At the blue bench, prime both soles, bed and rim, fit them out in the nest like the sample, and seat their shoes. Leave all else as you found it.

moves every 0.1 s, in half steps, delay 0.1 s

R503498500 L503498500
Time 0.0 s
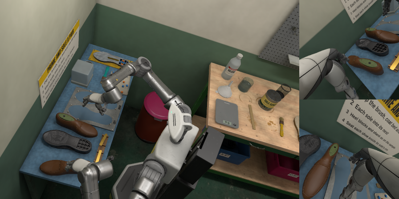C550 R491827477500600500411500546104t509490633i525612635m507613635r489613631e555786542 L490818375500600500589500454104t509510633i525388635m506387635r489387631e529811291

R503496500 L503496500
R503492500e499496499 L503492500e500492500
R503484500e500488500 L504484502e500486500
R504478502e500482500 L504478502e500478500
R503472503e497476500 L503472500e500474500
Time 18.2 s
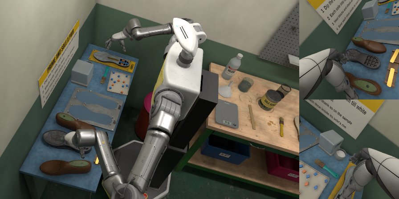C550 R513812601509599493401509505104t509490633i525612635m506613635r489613631e620746613 L478812404513598488572482433104t509510633i525388635m506387635r489387631e539740321

L501500499
hold
Rr500496501
Rr499475499
Ri501500500r499439478
Rr500437450
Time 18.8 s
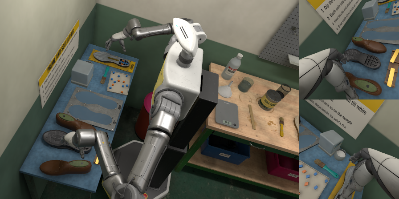C550 R513812601509599493401509505104t509490633i525612635m506613635r487565620e620746613 L478813404513598488572482433104t509510633i525388635m506387635r489387631e539741321

Rr502463445
Rr502491464
Rr501501488
Rr500500496
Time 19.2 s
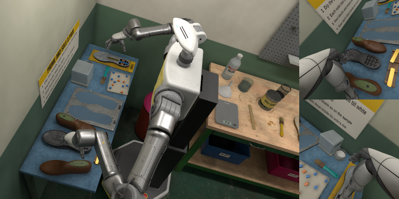C550 R513812601509599493401509505104t509490633i526612635m506613635r489544573e620746613 L478813404513598488572482433104t509510633i525388635m506387635r489387631e539741321

R500502497500492500500t501504501i500497501m500498500 L500504506501506501500t500498501i500502501m500502500r500502500
R499510490501472501500t501508501i500494501m500494500 L494524525504526502500t501495501i500505501m500505500r500505500
R495518483501452501500t502510500i500491500m500491500 L489544543508546503500t501494500i500504500m500505500r500505500
R492522480500444503500t502510500i500490500m500489500 L486550549510552505500t501495500m500505500r500505500
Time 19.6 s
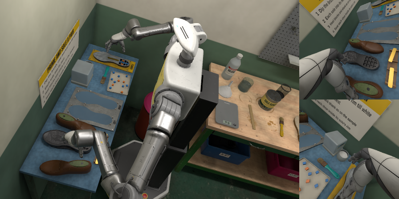C550 R512815599509599495401509485092t510498634i526605636m506607635r489544572e617742616 L477818409510599489558485420095t509505634i525395637m506392635r489391631e535745324

R492522480499444501500t502510500i500491499m500489500 L484550550510552505500t501496500i500497498m500505500r500505500
R494522479499444501500t502510500i500491500m500489500e456492511 L487550551511554503500t500498500
R495520480500442503500t502510500i500490500m500490500 L489550549511554503500t500497500i500493498m500501500
R496520479500442503500t502510500i500489500m500490500 L489550549510552505500t500489501i500498499m500502500
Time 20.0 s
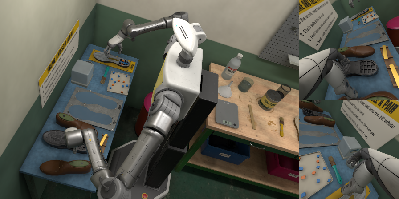C550 R510821595509600500420507441063t512512634i526591636m506591635r489544572e608739618 L473831422503600494517494402089t510500634i524395637m506396635r489396631e523750331

R494520479499442501500t502510500i500489500m500489500 L486548549508552503500t500501500i501494498m500501500
R494522479499444501500t502510500i500489500m500489500 L484550548508554503500i501497499
R494522479500444503500t501509500i500495500m500490500 L486542543508546503500m500499500
R495522480501442501500t500502500i500495500m500495500 L495522524506526503500t500502500
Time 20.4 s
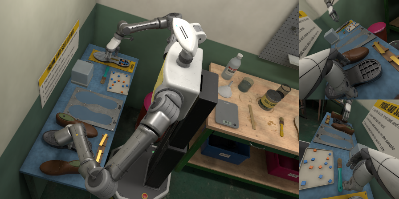C550 R508826591507600503447506416041t514522634i526580636m506579635r489544572e598745618 L470840432500600499484499401088t510501634i525396637m506397635r489396631e511756343

R496520479500442500500t500502500i500496500m500497500 Li500496498
R495520477499444501500i500498500 L503498497i500496498
R495520477499444501500t501510498i499495499m500494498r500500498 L503498497500500500500t500497500i500494498m500501500
R494522479500444500500t500501500i500499500m500499500r500500499 Lt500485501i500499500m500505500
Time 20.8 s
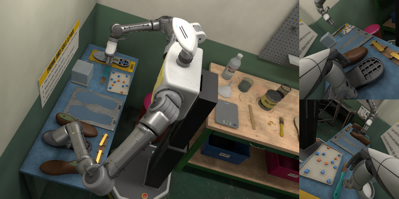C550 R507831587504600504487505401034t515526634i525576635m506575635r489544571e587753615 L470841433500600500481500402088t510501634i525396637m506396635r489396631e510757344

R492522480501444501500t500502500i500497500m500499500 Lt501474500i500507501m500508500
R494522481500442500500t499497501i500501500m500502501r500500501 Lt499504499i500492498m500499500
R495522480499442501500i500501500 Li500493498
R494522479499444501500 Li500496498
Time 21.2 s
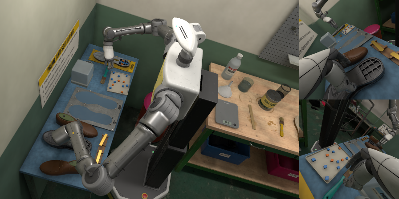C550 R505836583501600505531504405033t515526634i525575635m506575635r489544571e575758612 L470841433500600500481500402084t511495634i525392636m506398635r489396631e510757344

R495522480500444500500 Lm500498500
R495520480500444500500 Li500503499
R495522480500444500500 Li500499500
R495522480500444500500 Li500502500
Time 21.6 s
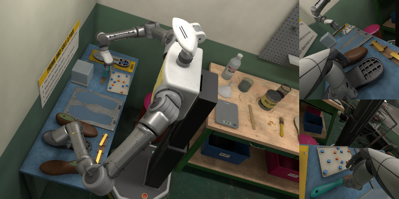C550 R503841578499600504568504426033t515526634i525576635m506575635r489544571e564763607 L470841433500600500481500402089t510501634i524395635m506397635r489396631e510757344

R494522479499444501500
R494522481499444501500
R494522481500444500500
R495520480500444500500
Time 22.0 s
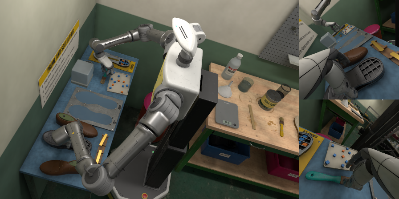C550 R501847574497600501592503462033t515526634i525576635m506575635r489544571e556766601 L470841433500600500481500402088t510501634i524397636m506397635r489396631e510757344

R496518481500452500500
R499510490500472500500
hold
hold
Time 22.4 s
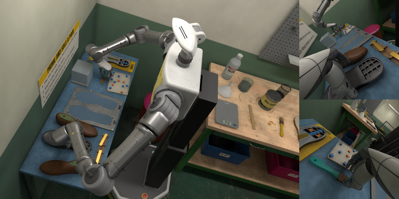C550 R501849572497600500599503484033t515526634i525576635m506575635r489544571e552767599 L470841432500600500481500402088t510501634i524397636m506397635r489396631e510757344

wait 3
L503498500
hold
hold
R499518499
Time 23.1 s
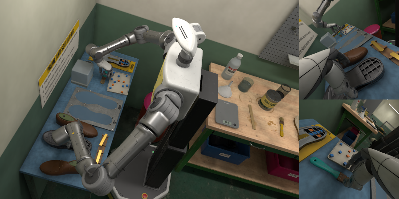C550 R501850572497600501599503484033t515526634i525576635m506575635r489544571e552767599 L470841433500600500481500402088t510501634i524397636m506397635r489396631e511757344

R494534497500498500500
R496532498
R499524499
R503520500
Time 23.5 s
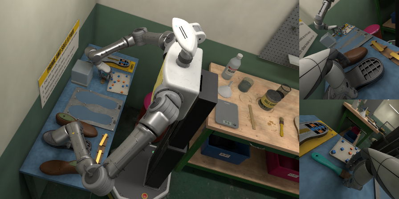C550 R499856572497600500599503484033t515526634i525576635m506575635r489544571e550770595 L470841433500600500481500402088t510501634i524397636m506397635r489396631e511757344

R503516500
R503508500
hold
R501506499m501501501 L501498501
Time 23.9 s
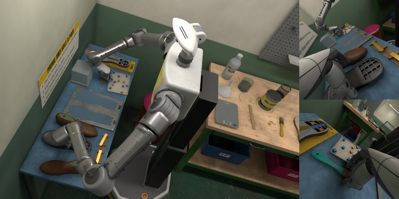C550 R500858572498600500599502484033t515526634i525576635m506575635r489544571e550771595 L470841432500600500481500402088t510501634i524397636m506397635r489396631e511757344

Rm501502501
R503506500
R503508500
hold
hold
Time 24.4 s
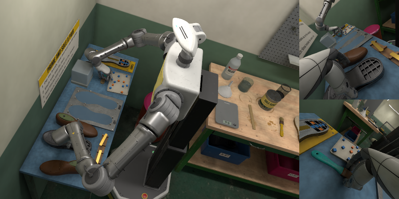C550 R499858571498600500599502484034t514526634i525576635m507576635r489544571e549771594 L470841432500600500481500402088t510501634i524397636m506397635r489396631e511757344

R504510502
R504512502m499502501
R504512502501500504500
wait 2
R503506500m500502502
R503502500t500502500i500499500m500500501
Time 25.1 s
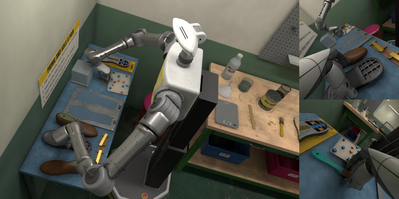C550 R499858572498600500599502485034t514526634i525576635m507576636r489544571e549771594 L470841432500600500481500402088t510501634i524397636m506397635r489396631e510757344

Rt501505500i500495500m500496500
Rm500494500
Rt501504500i500495500
R503502500t500499500i501500500m500495500
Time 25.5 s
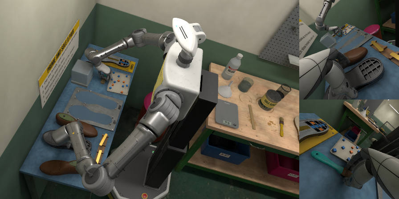C550 R500858572497600500599503484026t515529634i526571636m507571636r489544571e550771595 L470841432500600500481500402088t510501634i524397636m506397635r489396631e510757344

Rt501508498i500496499m500497499
Rt503526491i498488496m499490495r500500497
Rt505541482i497480493m499483491
Rt505543479i497478492m499480490r500500497
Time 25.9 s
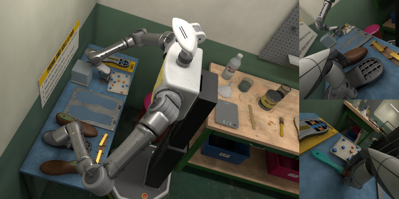C550 R500858572497600501599503484022t516532633i525570635m506570635r489544569e550771595 L470841433500600500481500402088t510501634i524397636m506397635r489396631e511757344

Rt505542480r500500497
R503498500t505542480r500500497
R506484500t505542480r500500497
R510464499t505542480r500501497
